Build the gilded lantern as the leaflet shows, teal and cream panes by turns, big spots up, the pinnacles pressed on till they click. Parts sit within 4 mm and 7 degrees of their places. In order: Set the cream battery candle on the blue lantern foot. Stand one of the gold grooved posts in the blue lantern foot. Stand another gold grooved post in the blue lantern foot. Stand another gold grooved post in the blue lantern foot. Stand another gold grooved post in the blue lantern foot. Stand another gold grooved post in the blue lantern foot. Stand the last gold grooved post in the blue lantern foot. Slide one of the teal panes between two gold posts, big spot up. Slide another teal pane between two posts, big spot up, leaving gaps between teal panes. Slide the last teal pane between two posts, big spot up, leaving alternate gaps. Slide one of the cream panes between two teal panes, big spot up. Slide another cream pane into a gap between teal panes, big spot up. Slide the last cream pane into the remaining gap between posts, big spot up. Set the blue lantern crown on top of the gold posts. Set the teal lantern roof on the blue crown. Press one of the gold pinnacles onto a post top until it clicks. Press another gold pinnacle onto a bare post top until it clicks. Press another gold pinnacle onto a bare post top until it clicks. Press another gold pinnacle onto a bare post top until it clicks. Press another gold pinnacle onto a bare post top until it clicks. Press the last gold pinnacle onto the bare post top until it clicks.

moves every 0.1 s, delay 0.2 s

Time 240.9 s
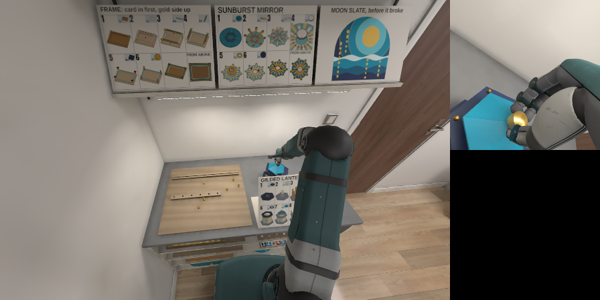C542 R584670413506600499520500598013t515531623i525559625m506560625e560558322

hold
R501500500
hold
R500502500t503519494m500491496
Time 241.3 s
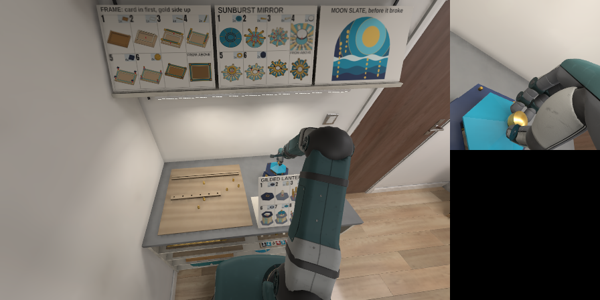C542 R586670413506600498521500598013t515531623i525559625m506560625e561558323

R499504501
R499508501
R500510500
R500509500t502518494i497491497m500492496
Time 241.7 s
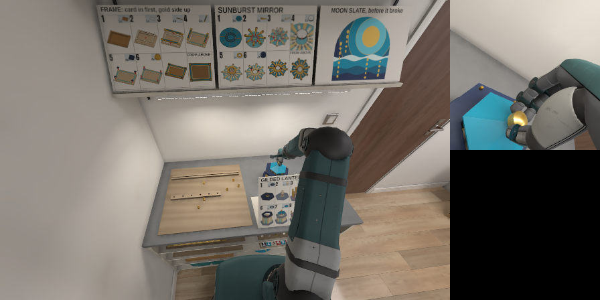C542 R586672414506600498521500598013t515531624i525559625m506560625e561559324

R500507500t502517495
R500506500m500492497
R500506500
R500504500
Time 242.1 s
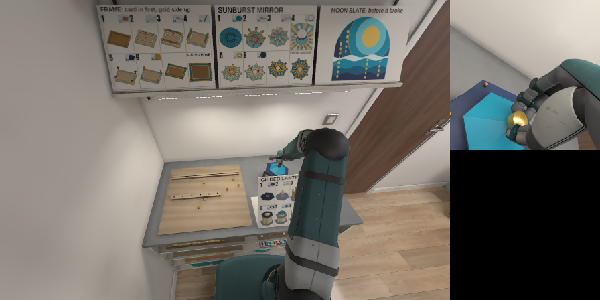C542 R586676414506600498521500598014t516531624i524560625m506560625e562561325

R501503500t502516495i498491497
Rt502515495i498492497m500493497
R500501499t502514495
hold
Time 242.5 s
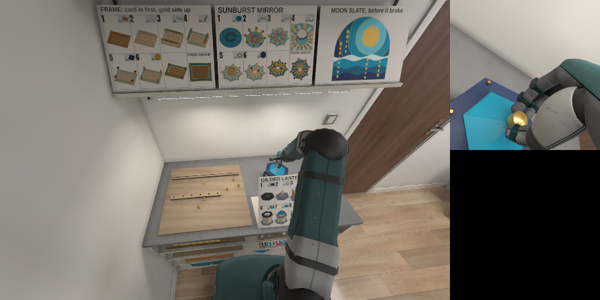C542 R586677414506600499521500598014t516531624i524560625m506560625e562562326

hold
Rt501513496i499493497m500494497
Rt500504499i500498499m500498499
Rt500499500i500501500m500501500
Rt500497500i500503500m500503500
Rt500495500i499505500m500505500
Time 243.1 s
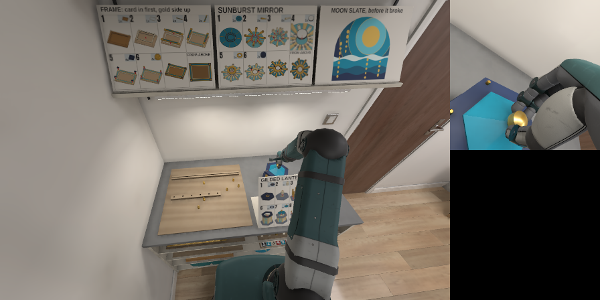C542 R586677414506600498521500598016t515530624i524561625m507561625e562562326

Rt500490500i500511500m500512500
Rt500493500
Rt500496500m500506500
Ri500502500
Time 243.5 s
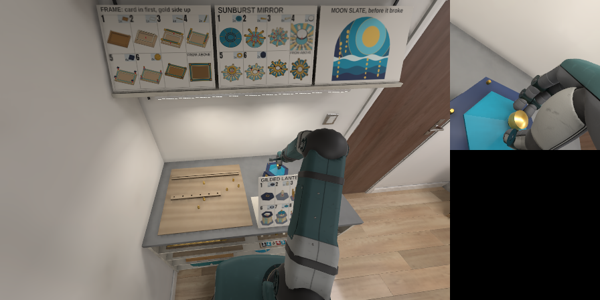C542 R586677413506600498521500598034t515522624i524570625m507571625e562562326

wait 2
R500497500
R499493500t500504500i500496500m500495500
R494487499
R486483497501498500500i500496500m500495500
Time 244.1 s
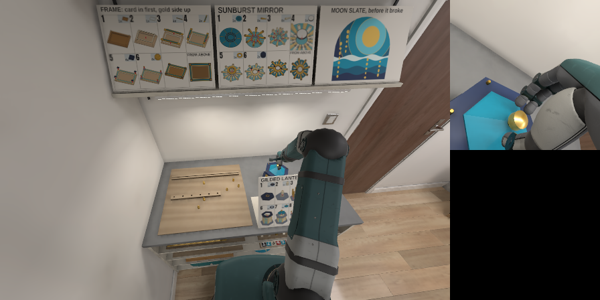C542 R586676413506600498521500598036t515521624i524572625m507572625e562561325

R473483494502496500500t500503500i500496500m500496500
R461488491502494500500i500496500m500497500
R449498489502491500500t500503500
R442507488502490500500
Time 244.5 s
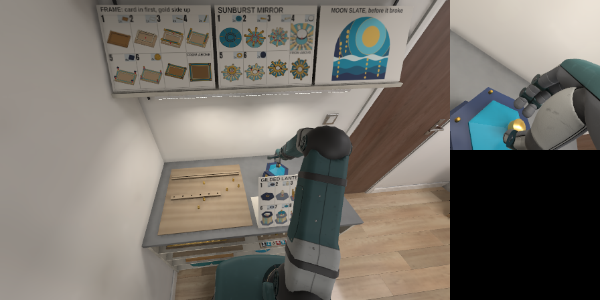C542 R578670412506600501517498599026t515526624i524567625m507566625e557555321

R439512488502489500500t500503500
R438515488502489500500t500505499i500497499m500496499
R439519487502489501500t500501500i500500501m500499500
R441524487502489501500t500506499i500497500m500496499
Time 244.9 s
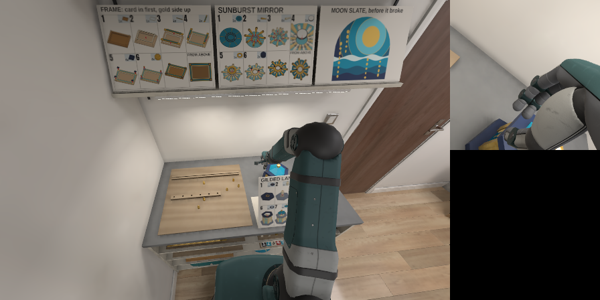C542 R554673407506600505502495600022t516528624i524565625m507565625e548553320

R448532489502490501500t500497501i500502501m500501501
R457539492502492501500t499499501i500501500m500502501
R469542494502494501500
R479540496501496501500
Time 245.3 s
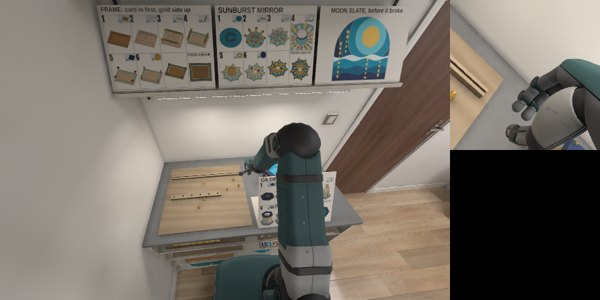C542 R530686402504599509486492599019t515530624i524564625m507563625e539559326

R487530497
R492519499501499500500
R496509499501499500500
hold
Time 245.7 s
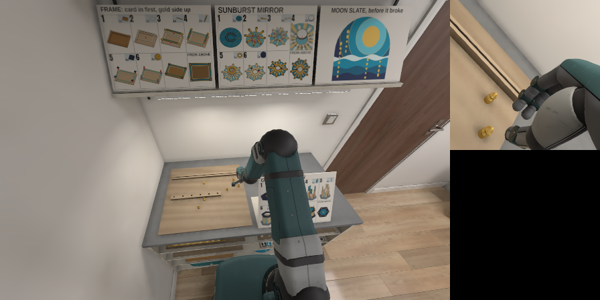C542 R524699401503599510483491598020t515529624i524565625m507564626e535569333

hold
hold
R501504500
R501509500
R500515499
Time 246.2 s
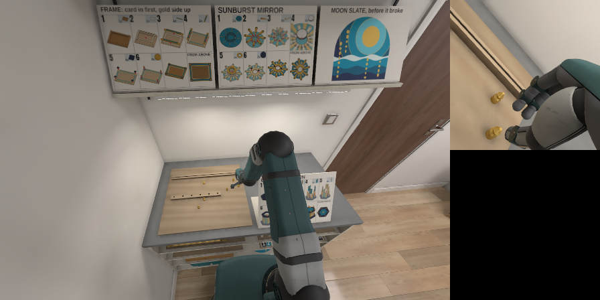C542 R524700401503599511482490598020t515529624i524565625m507564626e535570334

R500520500
R500521500
R500518500t500505500i500495500m500494500
R500512500
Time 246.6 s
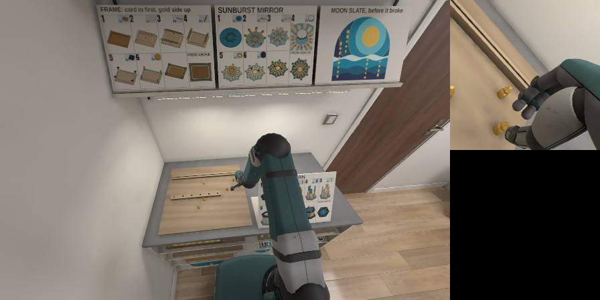C542 R524707401504599511482490598020t515529624i524565625m507564626e534576338

R500507500t500505500i500494500m500494500
R500503500t500503499i500498499m500498499
Rt501508498i499496499m500496498
Rt500502499i500498499m500498499
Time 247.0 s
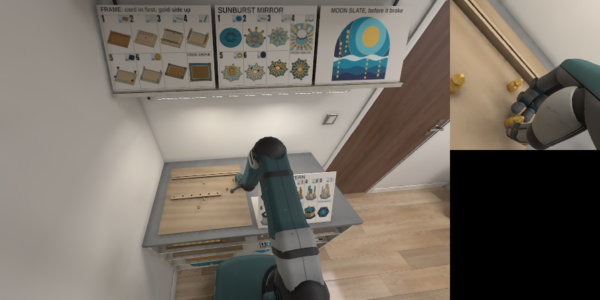C542 R524712401503599511482490598010t515534624i524559626m507558626e534579339

Rt501507498i499495499m500495499
Rt501513496i499493498m499493498
Rt502515495i499492498m499493497
Rm499493497
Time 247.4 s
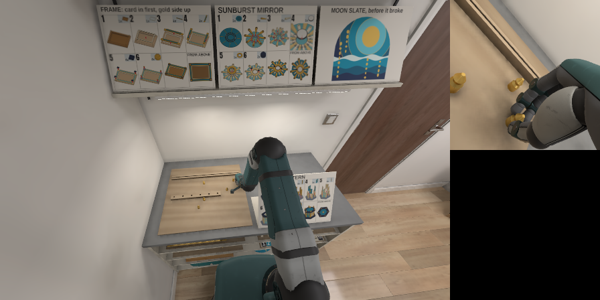C542 R524712401503599511482490598005t515537624i524557625m507556625e534579339

Rt501513495i498491497
Ri497490496
hold
hold
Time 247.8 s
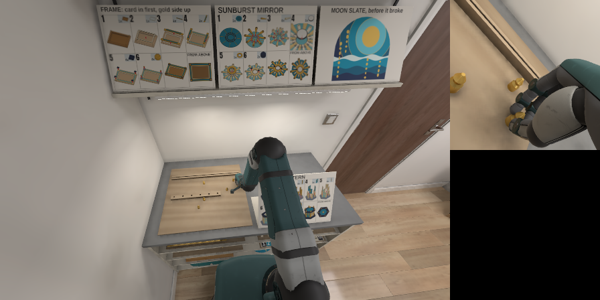C542 R524712401503599511482490598001t516540623i524558626m506553624e534579339

R500496500
R500491500
R501483500
R501474500
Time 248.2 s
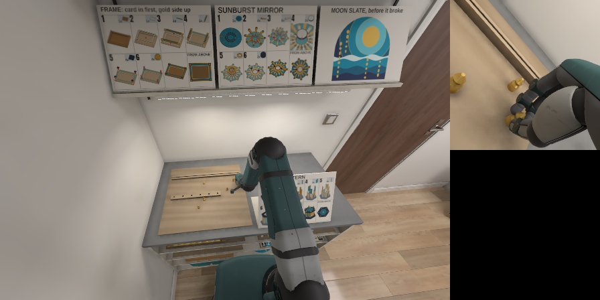C542 R524711401503599511482490598001t516540623i524558625m506553624e534578339

R504463500499501500500
R509455501499502500500
R517449504500504500500
R526448505500505500500
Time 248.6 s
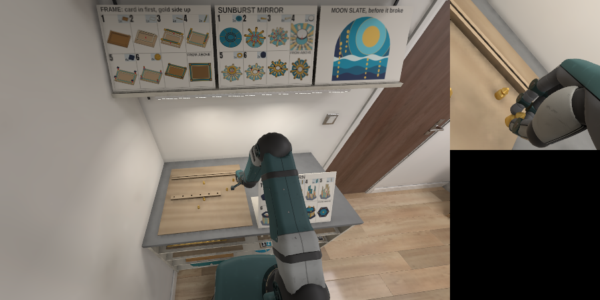C542 R526696401504599510483491598001t516540623i524558625m506553624e536566332

R537453507500508500500
R547460509500510500500
R556470511500511500500t500512496i498489496
R562477512499512500500
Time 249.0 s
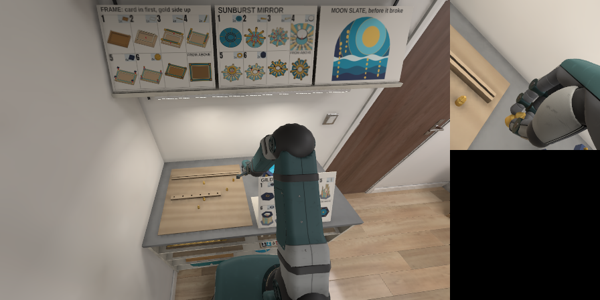C542 R537678403504599510492490599001t516540623i524558625m506553624e543554321

R565481512499512500500
R567482512500512499500
R567486512500512499500
R566491512500512500500
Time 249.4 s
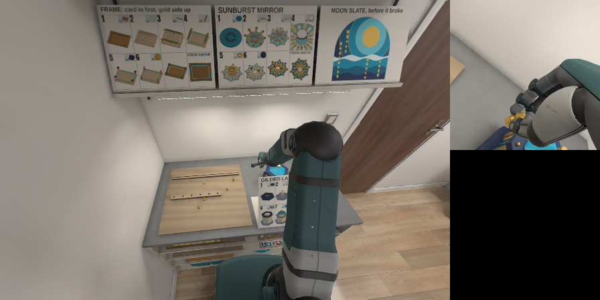C542 R562668408506599509509491599001t515540623i524557625m506553624e553552317

R562504511500511500500
R557517509501509499500
R547528507501507499500
R537532506500505499500
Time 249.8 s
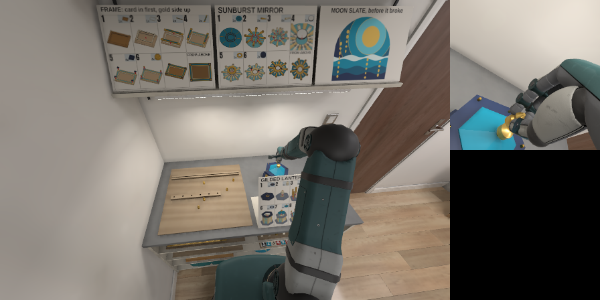C542 R591668413507599507527491596001t515540623i524557625m506553624e563557321

R524527504500503499500
R514518502501502500500
R507508500
hold
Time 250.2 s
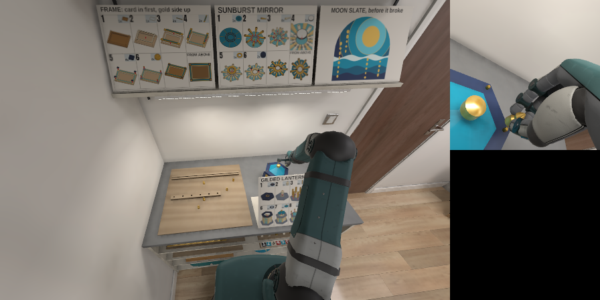C542 R601679415508599507532491594001t515540623i524557625m506553624e569566326

R501500500500500500500
Ri497488496m500496498
hold
R500501500500499499500
R500503499502498497500
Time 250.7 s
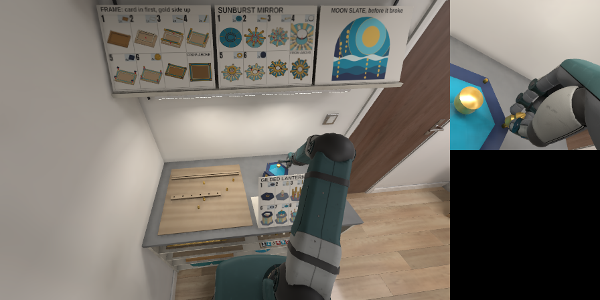C542 R603680415508599507533491594001t515540623i524557626m505553624e569566327

R499505498504497496500
R499505498503498497500
R500504500
R501504500
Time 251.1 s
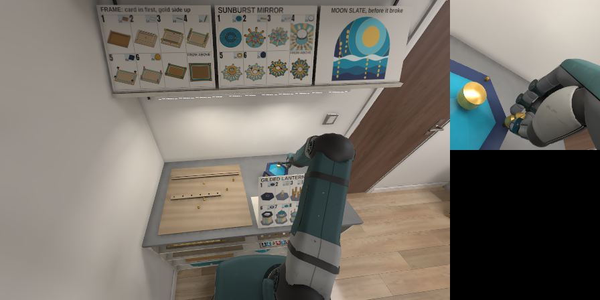C542 R603681415512599511529486595001t515540623i524557626m505553624e569567327

R500504500t500511496i498488495
hold
hold
hold
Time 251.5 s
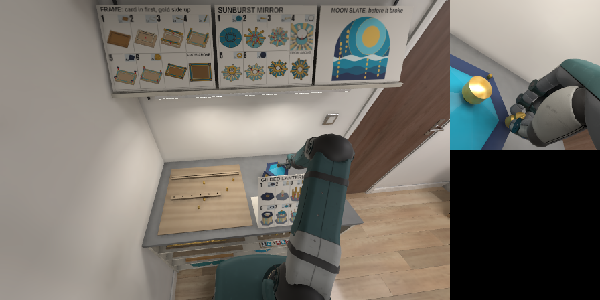C542 R603683415512599511529486595001t515539623i524556625m505554625e570568328

R500501500t501513495
R500502500
R500504500
R500505499i497488495
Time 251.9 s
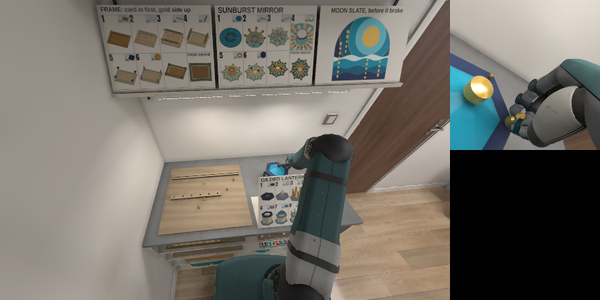C542 R603683415512599511529486595000t514540623i525556625m505554625e570568328

R500507499
R499509499
R499511499t503513495i496488495m500494497
R499512498499499500500
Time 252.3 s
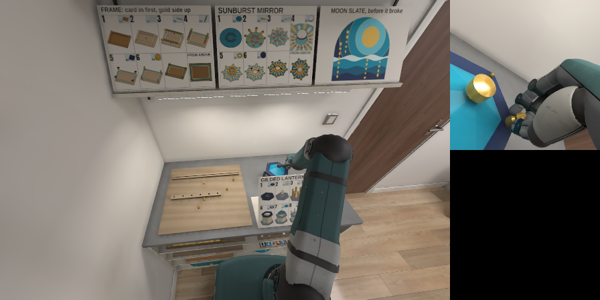C542 R603684416512599512529485594000t513540623i525555625m505554625e570568329

R499512498t504514495i497492497m500492496
hold
hold
hold
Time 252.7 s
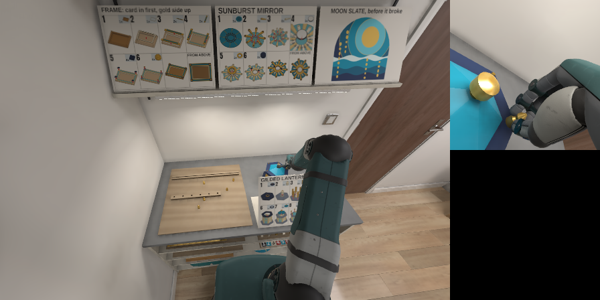C542 R603684416513598513529484594000t513541623i524556625m505554625e570569329

R498508497
R498504497
R499501498
R500499499t503511496i499493497m500494497
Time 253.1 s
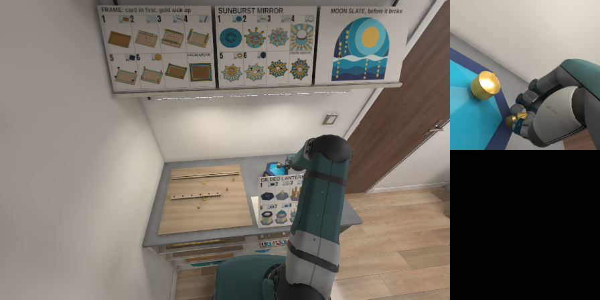C542 R603684415513598512528484595000t513541623i524556625m505555625e570568329

Rt501504499i499497499m500498499
Rt499499500i500501500m500501500
Rt499497500i499503500m500504500
Rt500495500i500504500m500506500
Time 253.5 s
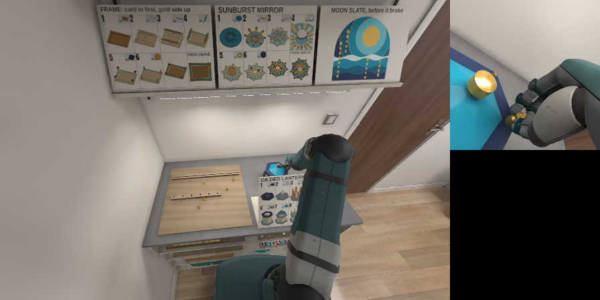C542 R602683414513599511529486595002t513540623i524558625m505555625e570568328

Rt501491501i499506500m500508500
Ri499506500m501508500
Rt502495501i500503500m501504500
Ri501500500
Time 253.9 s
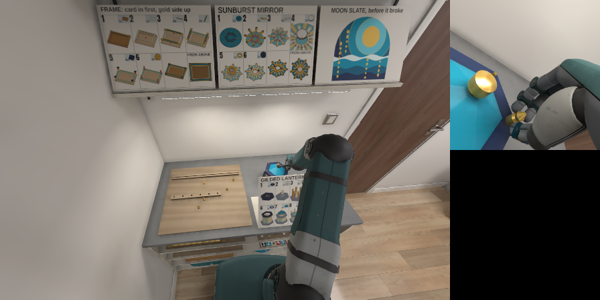C542 R602684414513599511529486595016t514532624i524564625m505563625e570568328

Rt501499500i500499500
Ri500499500
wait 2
R500496500
R499492499t500499500
R493484498
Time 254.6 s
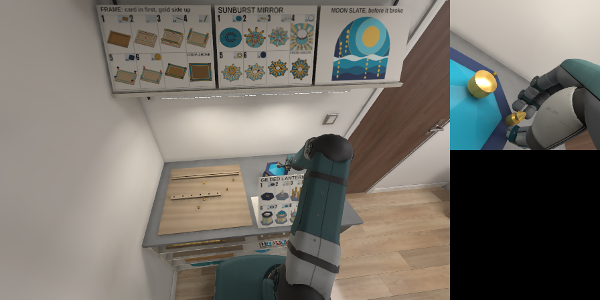C542 R602683414513599511529486595019t515530624i524564625m506564625e570567328

R485476497499498501500
R473471495497496501500
R462471493496494501500
R451479491495492502500
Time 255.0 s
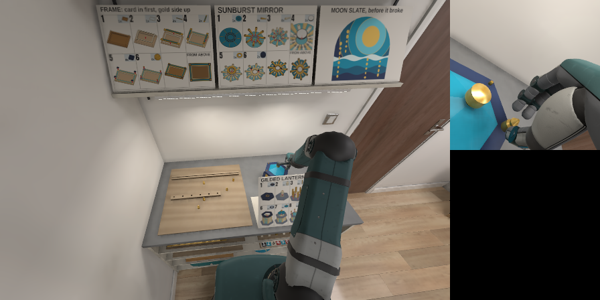C542 R598676413512599511527487595020t515529624i524564625m506564625e565560323

R444491489494490502500
R441505489493489502500
R439515489493489502500
R439522489493489501500
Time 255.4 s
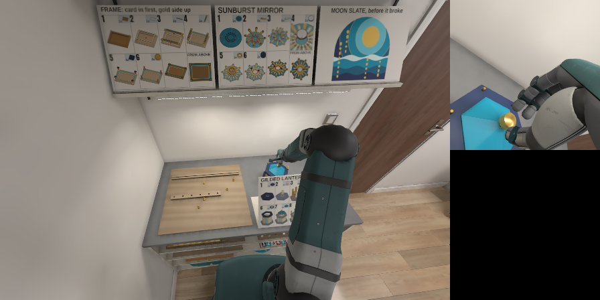C542 R578669409509600505515494599020t515529624i524564625m506564625e556554319

R439525489493488501500
R439526489494488501500
R439526489494488501500
R439526489494488501500
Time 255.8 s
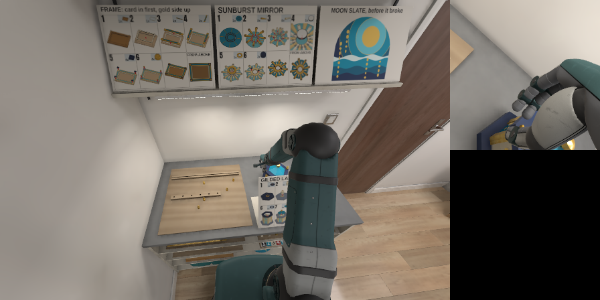C542 R553678404508600496498504600020t515529624i524564625m506564625e547556323

R439526489494488500500
R439526489494488500500
R440526489494488500500
R445524489494489499500
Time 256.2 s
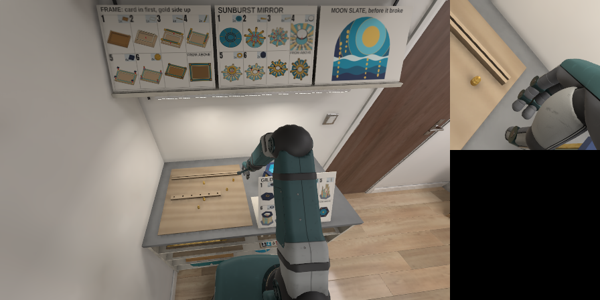C542 R528689399509599489481513597020t515529624i524564625m506564625e536562328

R453519491495491499500
R467513493497494500500
R479508496499496500500
R490504498
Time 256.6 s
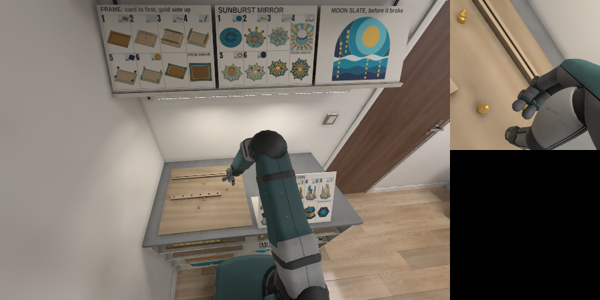C542 R508698395512598482467521592020t515529624i524564625m506564625e526568331

R496501499
hold
hold
R499504500
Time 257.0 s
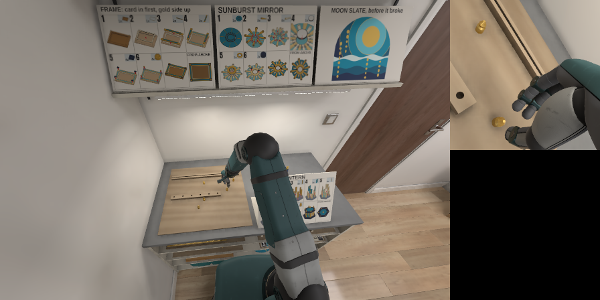C542 R504700395513598482464521591020t515529624i524564625m506564625e524569332

R499508500
R500515500
R501520500
R501521500
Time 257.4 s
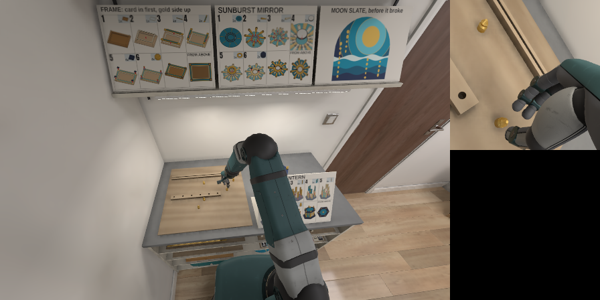C542 R504703394513598482464521591020t515529624i524564625m506564625e524571333

R500518500t500504500i500495500m500496500
R500512500
R500507500t500504500i500495500m500496500
R500504500t500504500i500497500m500496500
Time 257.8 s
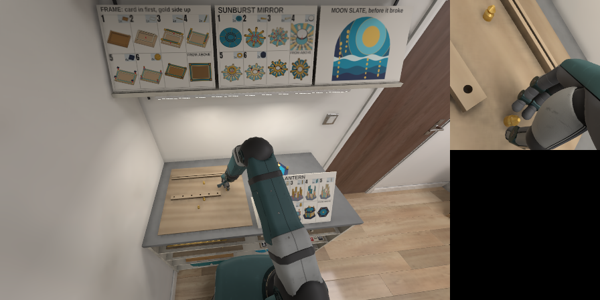C542 R504711394513598482464521591014t515532624i524560626m506561625e523577336

R500501500
Rt500503499i499497499m500499499
Rt501509497i499494498m500496498
Rt501513495i499493497m500494497
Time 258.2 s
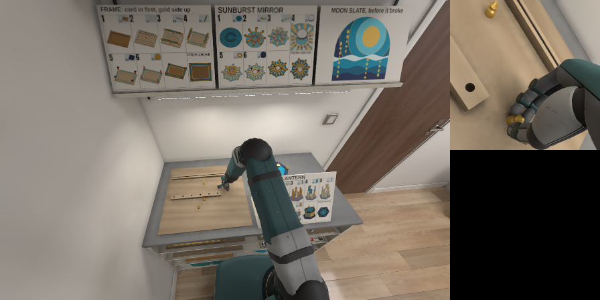C542 R504711394513598482464521591008t515535624i524557625m506559625e523578336

Rt501512496i499494498
Rt501510497
Rm499493497
Rm499492496
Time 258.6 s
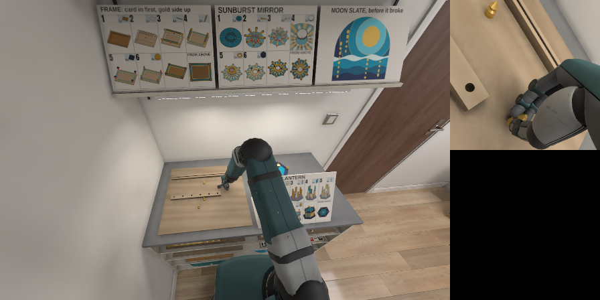C542 R504711394513598482464521591002t516539622i523553624m507559625e523578336

hold
hold
R501496500
R503491501t500509497i499496499m500491497
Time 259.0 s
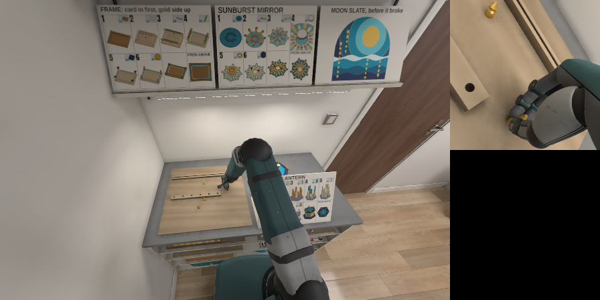C542 R504711394513598482464521591002t516539623i523553624m506559625e523578336

R511484504501502500500
R521478507502505501500t500510497m500491496
R535472513503509501500t500511496i499496498m500490495
R547470518505511502500
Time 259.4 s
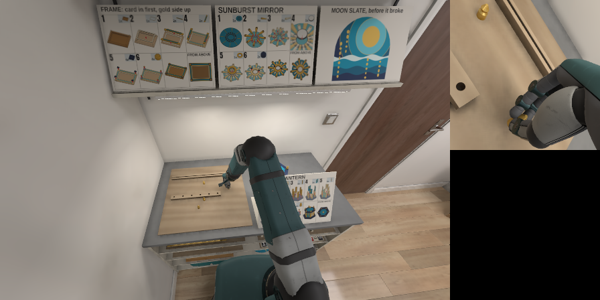C542 R508705396512598483467520592001t516539623i523553624m506558625e526573334

R556470520506513501500
R560469522506514501500
R561469523506514501500
R561469523507513501500
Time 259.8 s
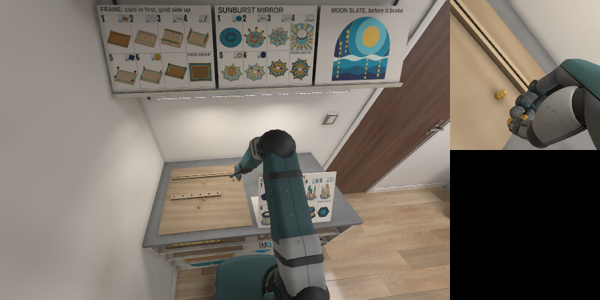C542 R529692404507599489484512598001t516539623i523553624m506558625e538565331

R561469522507512500500
R562470522507512500500
R561470522507512500500
R561473522507511500500
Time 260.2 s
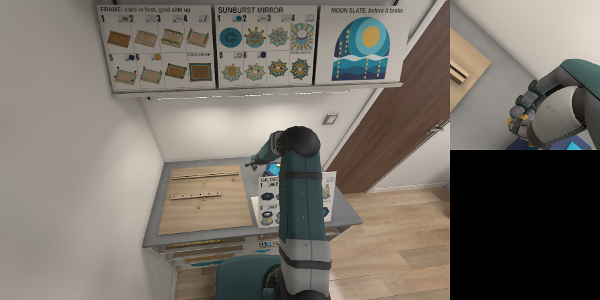C542 R554679414505600498503502600001t516539623i523553624m506558625e549561327

R559482521507511499500
R556495520506510499500
R550510518505508499500
R542520515505507499500
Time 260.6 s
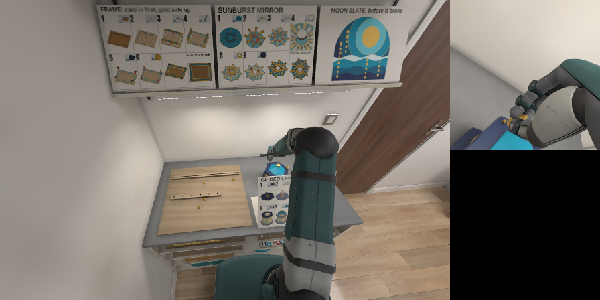C542 R578672424505600507519492598001t516539623i523553624m506558625e558562327

R529521510504505499500
R518515506
R508508502501501499500
hold
